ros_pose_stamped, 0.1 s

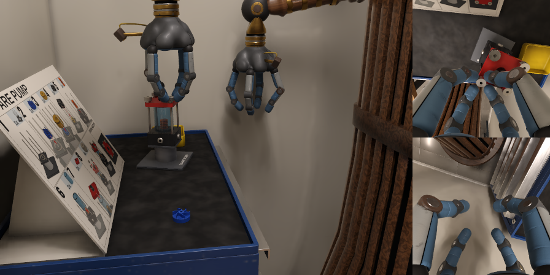R 203 -332 103, 0 0 -100, 89 -45 0, 66, tips 0 -43 179, 42 0 179, 0 42 179, -42 0 179. L 461 -144 191, 0 1 -100, 76 -64 0, 22, tips 0 20 179, 21 0 179, 0 -21 179, -21 0 179. Base. Camera 490 804 382, -11 -94 -31, -99 13 -2
right_pose: {position: {x: 0.2029, y: -0.3321, z: 0.1034}, orientation: {x: -0.852, y: -0.524, z: 0.001, w: 0.001}}
right_gripper: {position: 0.0656}
right_thumb: {thumb_x: 0.0000, thumb_y: -0.0428, thumb_z: 0.1790}
right_index: {index_x: 0.0425, index_y: 0.0000, index_z: 0.1788}
right_middle: {middle_x: 0.0000, middle_y: 0.0424, middle_z: 0.1788}
right_ring: {ring_x: -0.0424, ring_y: 0.0000, ring_z: 0.1788}
left_pose: {position: {x: 0.4612, y: -0.1442, z: 0.1908}, orientation: {x: -0.907, y: -0.422, z: -0.001, w: 0.003}}
left_gripper: {position: 0.0218}
left_thumb: {thumb_x: 0.0000, thumb_y: 0.0203, thumb_z: 0.1789}
left_index: {index_x: 0.0209, index_y: 0.0002, index_z: 0.1789}
left_middle: {middle_x: -0.0002, middle_y: -0.0211, middle_z: 0.1792}
left_ring: {ring_x: -0.0209, ring_y: 0.0000, ring_z: 0.1792}
base: {forward: 0.0000, left: 0.0000, turn_left: 0.000}

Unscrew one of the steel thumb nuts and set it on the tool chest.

right_pose: {position: {x: 0.2029, y: -0.3321, z: 0.1035}, orientation: {x: -0.852, y: -0.524, z: 0.001, w: 0.001}}
right_gripper: {position: 0.0659}
right_index: {index_x: 0.0431, index_y: 0.0000, index_z: 0.1794}
right_middle: {middle_x: 0.0000, middle_y: 0.0431, middle_z: 0.1794}
right_ring: {ring_x: -0.0431, ring_y: 0.0000, ring_z: 0.1794}
left_pose: {position: {x: 0.4615, y: -0.1445, z: 0.1886}, orientation: {x: -0.947, y: -0.320, z: 0.000, w: -0.002}}
left_gripper: {position: 0.0128}
left_thumb: {thumb_x: 0.0000, thumb_y: 0.0154, thumb_z: 0.1789}
left_index: {index_x: 0.0159, index_y: 0.0003, index_z: 0.1788}
left_middle: {middle_x: -0.0002, middle_y: -0.0152, middle_z: 0.1791}
left_ring: {ring_x: -0.0149, ring_y: 0.0000, ring_z: 0.1792}
base: {forward: 0.0000, left: -0.0002, turn_left: 0.000}
